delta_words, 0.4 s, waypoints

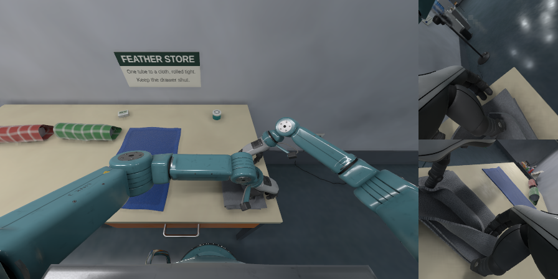R 167 532 330, -3 100 0, -100 -3 -9, 52, tips 15 13 125, 21 81 126, 4 80 125. L 189 533 185, -2 100 -1, -100 -2 -9, 52, tips 15 -14 124, 21 -80 126, 4 -80 126. Base. Head 0 49. Camera 1372, 0 75 66, 100 0 0

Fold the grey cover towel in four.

R right 28 up 2 away 3 tipright 1 open 1t500500500i500500500m500501500 L right 28 up 4 away 2 tipright 1 open 1t500501500i500500500m500500500
